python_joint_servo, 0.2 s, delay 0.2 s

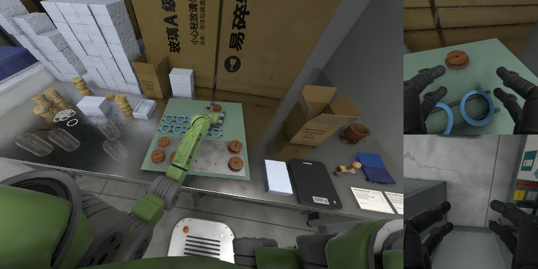R joints 84 -29 43 85 43 -124 -45, 111 -498 613, 0 0 -100, 100 8 0, 57, tips 18 -37 147, 18 37 147, -18 37 147, -18 -37 147. L joints -16 -1 48 60 18 -53 100, 719 -1 833, 83 -29 -47, -33 -94 0, 74, tips 18 45 147, 18 -45 147, -18 -45 147, -18 45 147. Torso joints 564. Base. Camera 106 9 1404, 61 8 -79, 13 -99 0
right.servo_j([1.468, -0.506, 0.758, 1.489, 0.754, -2.168, -0.786])
right.gripper.move(0.057)
right.move_thumb(0.018, -0.037, 0.147)
right.move_index(0.018, 0.037, 0.147)
right.move_middle(-0.018, 0.037, 0.147)
right.move_ring(-0.018, -0.037, 0.147)
left.servo_j([-0.283, -0.017, 0.843, 1.052, 0.314, -0.933, 1.750])
left.gripper.move(0.074)
left.move_thumb(0.018, 0.045, 0.147)
left.move_index(0.018, -0.045, 0.147)
left.move_middle(-0.018, -0.045, 0.147)
left.move_ring(-0.018, 0.045, 0.147)
torso.move(0.564)
base.move(0.000, 0.000, 0.000)

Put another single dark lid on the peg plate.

right.servo_j([1.471, -0.506, 0.758, 1.490, 0.756, -2.169, -0.789])
right.move_thumb(0.018, -0.036, 0.146)
left.servo_j([-0.258, 0.197, 0.738, 0.872, 0.229, -0.846, 1.791])
left.gripper.move(0.075)
left.move_thumb(0.018, 0.046, 0.147)
left.move_index(0.018, -0.046, 0.147)
left.move_ring(-0.018, 0.046, 0.147)
